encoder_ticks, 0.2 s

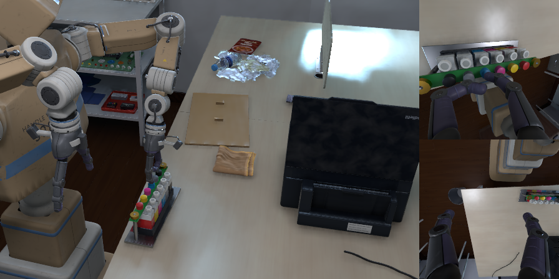R joints 152 36 -112 125 -76 48 85, 279 -250 385, 0 0 -100, 0 100 0, 126, tips 0 -74 146, 0 74 147. L joints 99 33 -117 123 -47 -5 -95, 308 127 123, 1 -35 -94, 0 -94 35, 0, tips 0 -1 144, 0 -12 109. Torso joints 503. Base. Camera 777 -1050 1094, -20 81 -55, 97 25 2
3778,2462,772,3474,1188,2597,3021,126,0,-74,146,0,74,147,3172,2426,719,3442,1518,1989,963,0,0,-1,144,0,-12,109,503,0,0,2048

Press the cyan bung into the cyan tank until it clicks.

3779,2460,772,3470,1186,2599,3018,126,0,-74,146,0,74,147,3167,2424,715,3439,1513,1986,962,0,0,0,146,0,-12,109,502,0,0,2048
